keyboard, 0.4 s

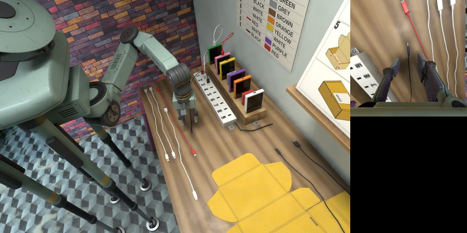R -89 725 594, -1 100 0, -100 -1 5, 42. Base. Camera 798, -16 75 64, 98 20 0

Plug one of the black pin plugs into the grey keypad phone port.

> f14
